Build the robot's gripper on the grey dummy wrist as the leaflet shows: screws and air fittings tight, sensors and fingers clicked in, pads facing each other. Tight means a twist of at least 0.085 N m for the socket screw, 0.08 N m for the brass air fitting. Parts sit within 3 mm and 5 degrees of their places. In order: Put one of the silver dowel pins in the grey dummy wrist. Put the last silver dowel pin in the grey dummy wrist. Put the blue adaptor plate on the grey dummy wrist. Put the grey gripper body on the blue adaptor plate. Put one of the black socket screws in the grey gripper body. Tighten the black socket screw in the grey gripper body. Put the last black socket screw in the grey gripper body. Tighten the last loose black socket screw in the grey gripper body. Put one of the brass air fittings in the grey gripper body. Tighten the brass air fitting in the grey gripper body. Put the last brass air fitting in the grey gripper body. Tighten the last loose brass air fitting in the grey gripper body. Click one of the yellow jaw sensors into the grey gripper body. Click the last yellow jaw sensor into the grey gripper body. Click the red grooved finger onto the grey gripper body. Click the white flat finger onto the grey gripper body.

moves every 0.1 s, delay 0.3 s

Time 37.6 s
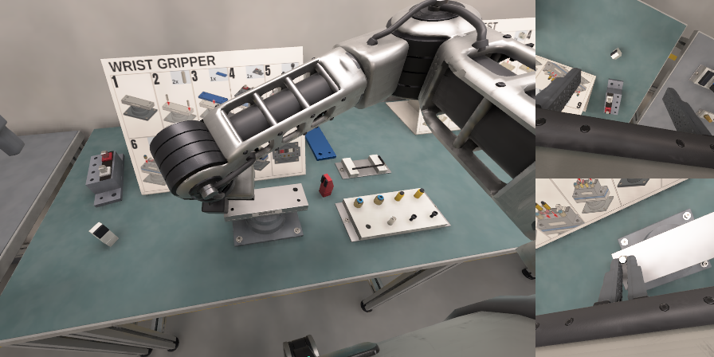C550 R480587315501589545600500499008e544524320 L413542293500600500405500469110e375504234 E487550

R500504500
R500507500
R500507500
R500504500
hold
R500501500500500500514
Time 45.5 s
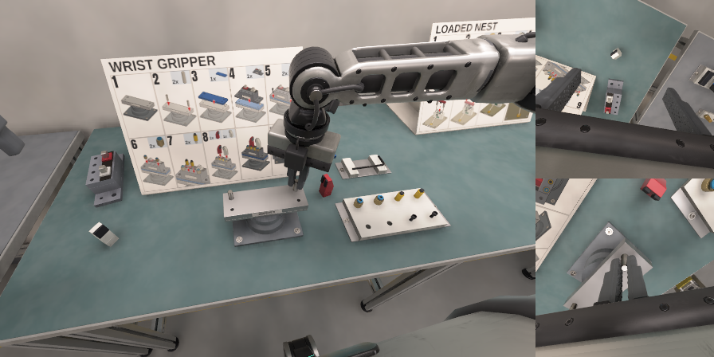C550 R514588322500600500591500459009e585527313 L413542293500600500405500469110e375503234 E487550

R500501500500500499514
R500501500500500499511
R500501500500500500500
hold
R501498500
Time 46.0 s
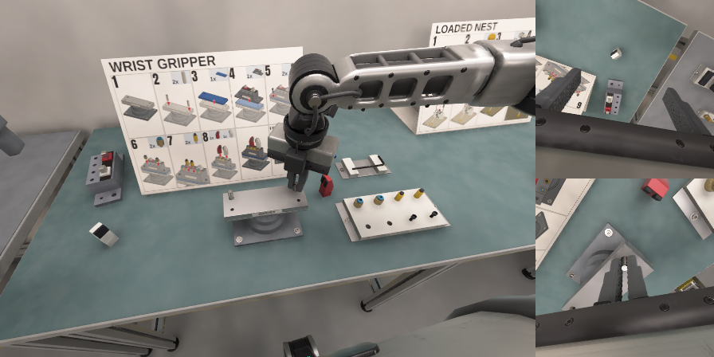C550 R514590321500600500591499459021e585527314 L413542293500600500405500469110e375503234 E487550

R501490500
R504483500500499500500
R521484501500496500500
R542490503500492500540
R555495506500490500540
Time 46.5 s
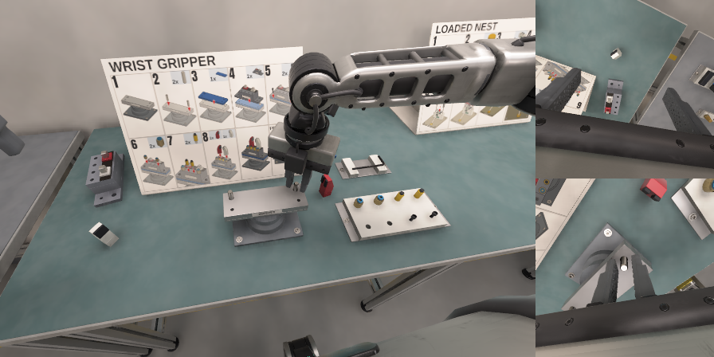C550 R514586322500600500592500460020e586526313 L413542293500600500405500469110e375503234 E487550

R558499509500490500540
R557502513500490500540
R556505517500489499540e530499466
R551508526499489499513
R543510536500489500500
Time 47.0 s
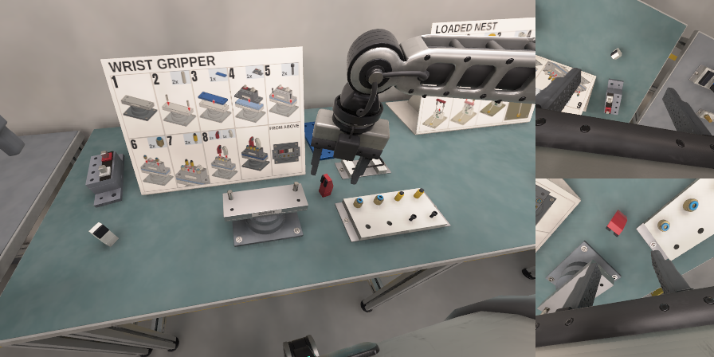C550 R538583325500600500597501474083e608526296 L413542293500600500405500469110e375503234 E487550

R527513546500489500500
R511514553500489499500
R493514556500489499500
R481513555501489499500
R473513553501489500500
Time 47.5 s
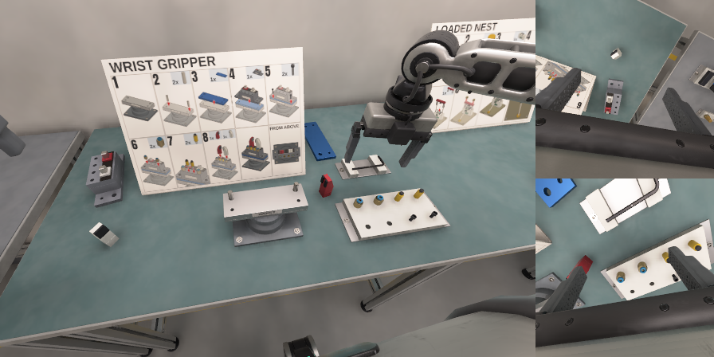C550 R560589343499600499600501494110e610527294 L413542293500600500405500469110e375503234 E487550

R469514550501490500500
R469514544501490500500
R471513538501491500500
R478512526501494500500
R485509516501496500500
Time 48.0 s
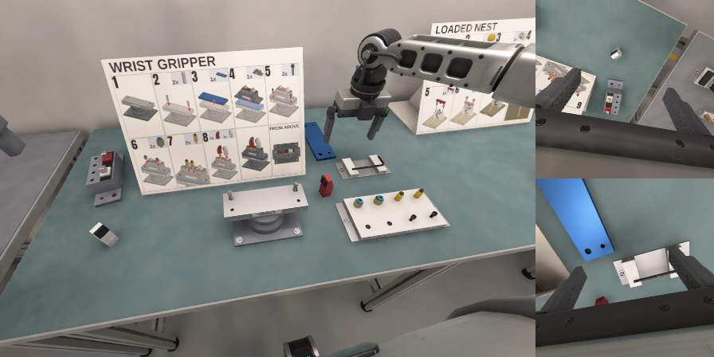C550 R550596371500600499599500513110e586532313 L413542293500600500405500469110e375503233 E487550

R492507508
R496505504
hold
hold
R499500500
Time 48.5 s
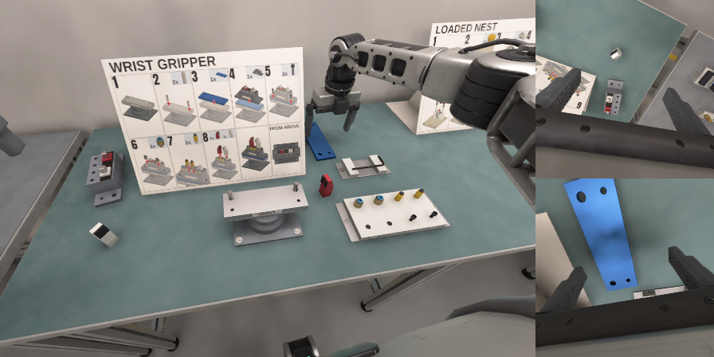C550 R542601381500600499598500521110e573535318 L413542293500600500405500469110e375503234 E487550

hold
R499501500
R499506500
R499512501
R499516501
R499516500
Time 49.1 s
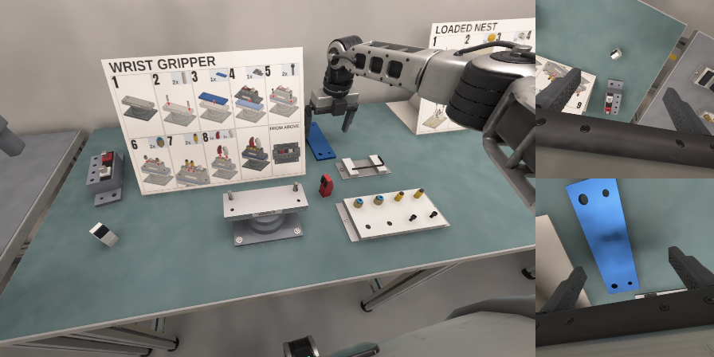C550 R541602382500600500598500521110e573535318 L413542293500600500405500469110e375503234 E487550

R500513500
R500510500
R500506500
hold
hold
